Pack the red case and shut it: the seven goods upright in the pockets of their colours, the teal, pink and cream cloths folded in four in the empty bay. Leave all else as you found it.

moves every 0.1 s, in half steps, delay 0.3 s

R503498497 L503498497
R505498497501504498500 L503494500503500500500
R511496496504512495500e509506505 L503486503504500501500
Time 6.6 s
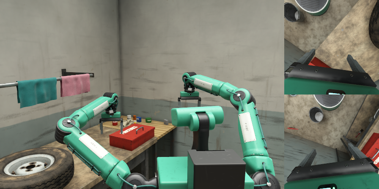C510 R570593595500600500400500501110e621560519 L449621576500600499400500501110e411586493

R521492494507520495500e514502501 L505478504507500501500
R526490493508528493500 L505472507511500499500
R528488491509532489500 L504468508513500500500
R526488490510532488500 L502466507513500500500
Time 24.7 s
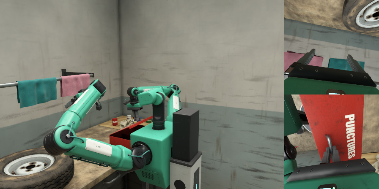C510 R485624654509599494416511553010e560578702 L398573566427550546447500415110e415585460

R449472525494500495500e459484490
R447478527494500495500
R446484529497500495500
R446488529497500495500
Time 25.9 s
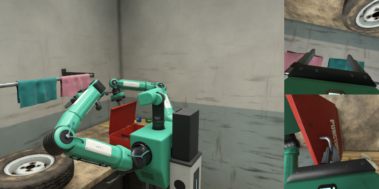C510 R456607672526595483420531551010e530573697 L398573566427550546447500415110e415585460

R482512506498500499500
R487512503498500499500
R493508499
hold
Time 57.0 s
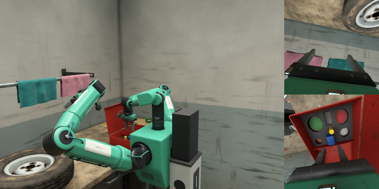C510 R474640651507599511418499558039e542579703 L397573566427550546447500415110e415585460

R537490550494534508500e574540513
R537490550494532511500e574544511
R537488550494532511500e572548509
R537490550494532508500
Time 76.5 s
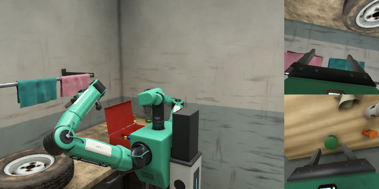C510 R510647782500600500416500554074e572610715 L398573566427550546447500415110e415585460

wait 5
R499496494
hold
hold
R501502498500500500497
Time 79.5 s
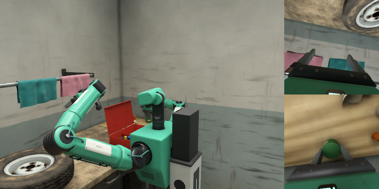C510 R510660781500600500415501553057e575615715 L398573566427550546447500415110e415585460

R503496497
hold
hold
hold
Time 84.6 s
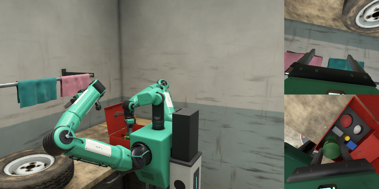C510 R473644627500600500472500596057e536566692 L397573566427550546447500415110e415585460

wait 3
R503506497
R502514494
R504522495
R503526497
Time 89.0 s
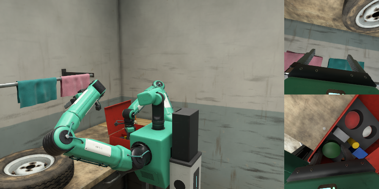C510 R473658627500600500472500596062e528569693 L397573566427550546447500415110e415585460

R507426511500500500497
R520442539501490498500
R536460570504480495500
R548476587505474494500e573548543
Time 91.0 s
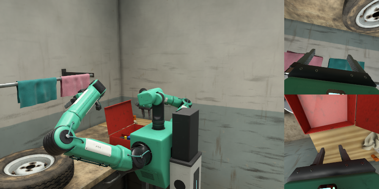C510 R505632703510598517416499554048e587609710 L398573566427550546447500415110e415585460

R525500603512476494500
R520502603511476496500e503534505
R511502604511476496500e497528507
R486506597511478496500
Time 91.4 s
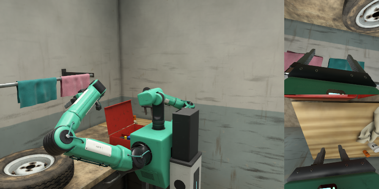C510 R512633729509596527406499535045e592614709 L398573566427550546447500415110e415585460

R457510589513480497500
R438512583513482500500
R432512581513482500500
R432512581511482499500
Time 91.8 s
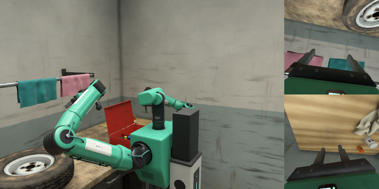C510 R511634751506594534402500518045e592619710 L398573566427550546447500415110e415585460

R432512581510482500500e440462511
R432514581512482502500
R433512580512482502500e432486514
R430512580512482502500e423494515
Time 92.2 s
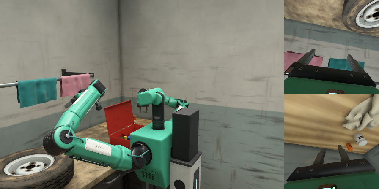C510 R499637766503592540400500507045e581612713 L398573566427550546447500415110e415585460

R433512577510484500500
R445510561510486500500
R460506540507490501500
R479500519504494501500
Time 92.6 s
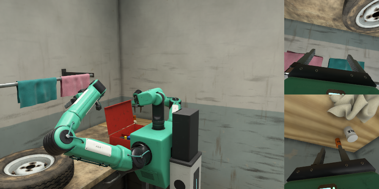C510 R482641786496589546400499493045e567608715 L398573566427550546447500415110e415585460

hold
hold
hold
hold
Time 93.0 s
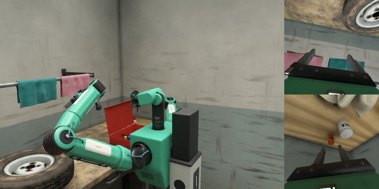C510 R475643794493587549401500487045e557607716 L398573566427550546447500415110e415585460

hold
hold
R498496496
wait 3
R502512507
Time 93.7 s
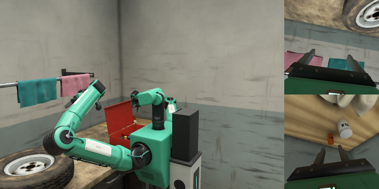C510 R475642794493587549401500487045e556607716 L398573566427550546447500415110e415585460

R502530517502500501497
R501544524
R503550525501500498500
R501542521
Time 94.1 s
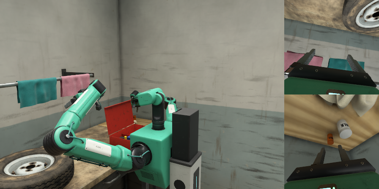C510 R475643794493587549401500487045e556607716 L398573566427550546447500415110e415585460

R499532514
R499520507
R500512503
R500506500
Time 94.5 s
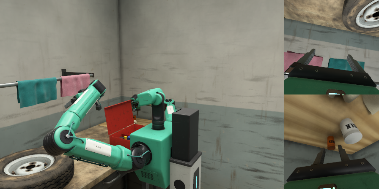C510 R475654800494587550401500487045e554611718 L398573566427550546447500415110e415585460

hold
hold
hold
hold
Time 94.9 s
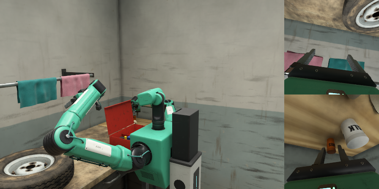C510 R475658802494587550401500487042e553613718 L398573566427550546447500415110e415585460

R501496498500500500497
hold
R501496498502500501497
hold
R501498496500500500497
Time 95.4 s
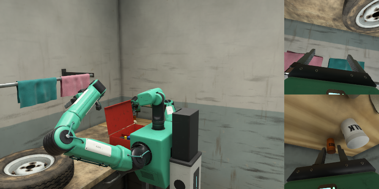C510 R475658802493587550401500487039e553613718 L398573566427550546447500415110e415585460

hold
R501498498500500500497
R501496498
R501496498500500500497
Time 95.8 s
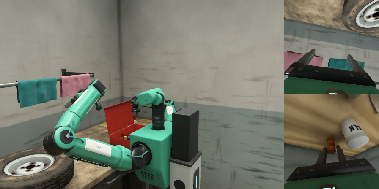C510 R475658802493586550401500487033e553613718 L398573566427550546447500415110e415585460

hold
R500498497500500500497
hold
hold
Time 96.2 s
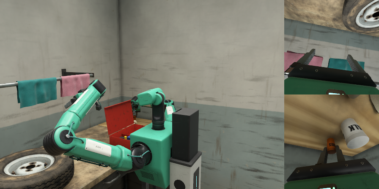C510 R475658802493586550401500487027e553613718 L398573566427550546447500415110e415585460

hold
R504480495
R505462494
R506444489
R508434486e499472494
R513430477500502500500
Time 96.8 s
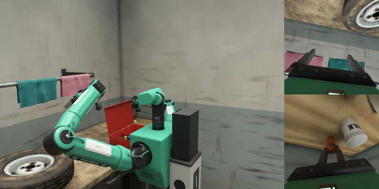C510 R475655801493586550401500487027e553612718 L398573566427550546447500415110e415585460

R523436465500506500500
R541454446500512500500
R557472430500518500500
R564480421500520500500
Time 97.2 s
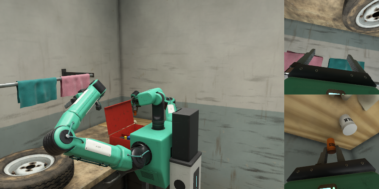C510 R477642798494586550401500488027e555607717 L398573566427550546447500415110e415585460

R562482419500520500500
R561482418500520500500
R561482418498522499500e553516489
R561482418498522499500e551518487
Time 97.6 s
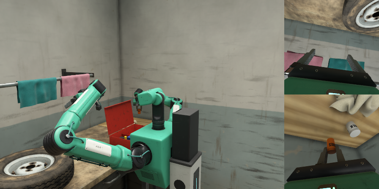C510 R489636783500586551400500500027e569608715 L398573566427550546447500415110e415585460

R562482417500520500500e544524490
R564484418498520499500e542528490
R558484421498520499500e533524491
R541488430498518499500e521514494
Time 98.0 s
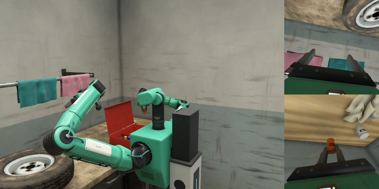C510 R501633768507586550401500514027e582613713 L398573566427550546447500415110e415585460

R522492441498516499500e512496494
R513494446498514499500e510474490
R506496441500514500500e511450483
R500496420500520500500e506432479
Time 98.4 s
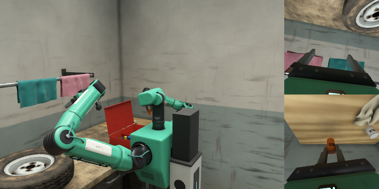C510 R513630750514586549404500529027e590618710 L398573566427550546447500415110e415585460

R495496404500524500500e496424479
R490496397497524500500e485424480
R488498397497526500500e477424481
R490498397500526500500e471430482
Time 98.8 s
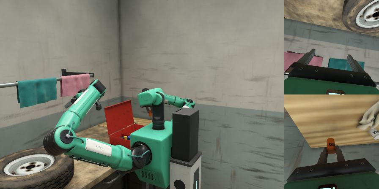C510 R514629735521586547409500541027e592609707 L398573566427550546447500415110e415585460

R492498396500526500500e467436484
R489498396499524502500
R481500400497522500500e449450493
R469500401497516500500e435462501
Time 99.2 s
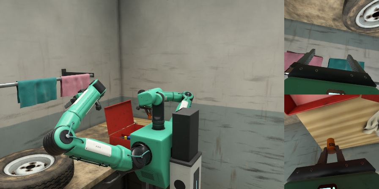C510 R512629716528586542417500556027e589593703 L397573566427550546447500415110e415585460

R461500405499510502500e426466502
R460500406499508502500
R459500405497508500500
R457500404497508500500e418434465
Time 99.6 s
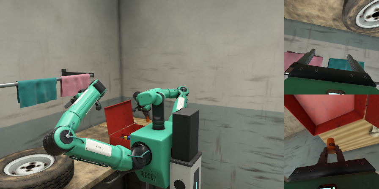C510 R507629691535586537428500569027e578582701 L397573566427550546447500415110e415585460

R456502405499508502500e417436459
R457502406499508502500e417442456
R457502406497506500500e415450452
R456502405497506500500e416454448
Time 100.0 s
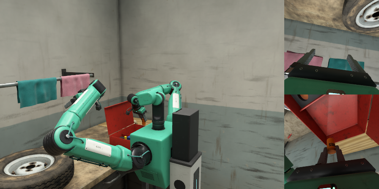C510 R500630674537586535432500573027e562570696 L398573566427550546447500415110e415585460

R458506409499506502500e421462449
R467520427499506502500e429476461
R477534448496504502500e442492476
R489544473
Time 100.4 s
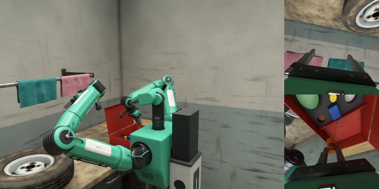C510 R490630651540586533437499578027e544558684 L397573566427550546447500415110e415585460

R500544490
R503536497
R501524498
R501510498
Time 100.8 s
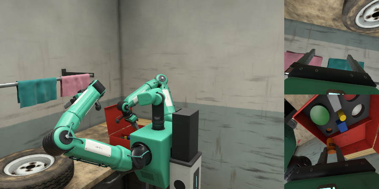C510 R486638642540586531439500579027e532554678 L397573566427550546447500415110e415585460

hold
hold
hold
hold
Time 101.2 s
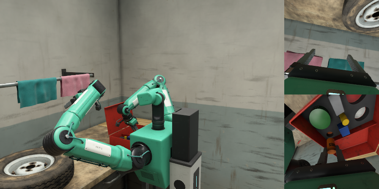C510 R486643642540586531439500579027e529556679 L397573566427550546447500415110e415585460

hold
hold
R504500501
R505500504
R503500503
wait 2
R503506500
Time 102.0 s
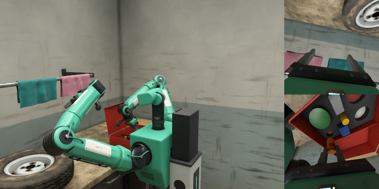C510 R486643642540586531439500579027e529556679 L397573566427550546447500415110e415585460

R504516501
R506526502e486502499
R504528501
R503524500
R503518503
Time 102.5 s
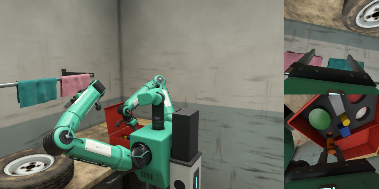C510 R486645642540586531439500579027e528557679 L397573566427550546447500415110e415585460

R503508503
R503502500
hold
hold
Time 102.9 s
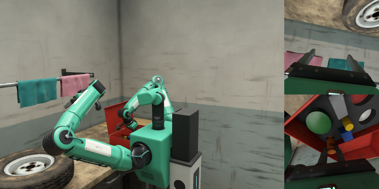C510 R487650642540586531439500579027e525557679 L397573566427550546447500415110e415585460

hold
R503500500
hold
R503502500
hold
R503504500
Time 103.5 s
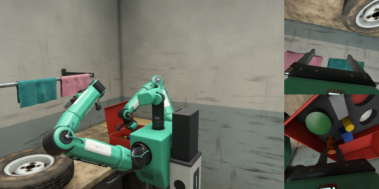C510 R487651642540586531439500579027e525557680 L397573566427550546447500415110e415585460

R503506500
R503508500
R502510501
R502512501
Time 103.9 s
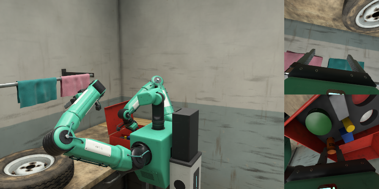C510 R487651642540586531439500579027e525558680 L397573566427550546447500415110e415585460

R503514500
R501512498
R503510500
R503506500
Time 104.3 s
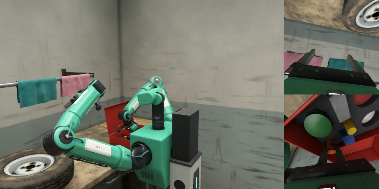C510 R487653642540586531439500579027e523558680 L397573566427550546447500415110e415585460

R503504500
hold
hold
hold
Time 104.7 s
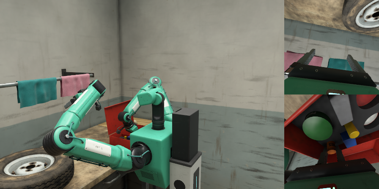C510 R487656642540586531439500579027e521559680 L397573566427550546447500415110e415585460

R500500500500500500505
hold
hold
R503498500
hold
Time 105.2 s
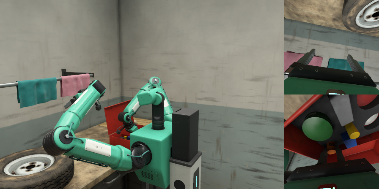C510 R487656642540586531439500579027e521559680 L397573566427550546447500415110e415585460

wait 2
R503490500
R501478498
R500462500499502502500
R497448500498502506500
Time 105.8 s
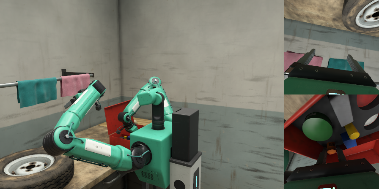C510 R487656642540586531439500579032e521559680 L397573566427550546447500415110e415585460

R495436503497504507500
R496430512495506509505
R510442536492512514500e574530552
R527460563492520517504e594558578
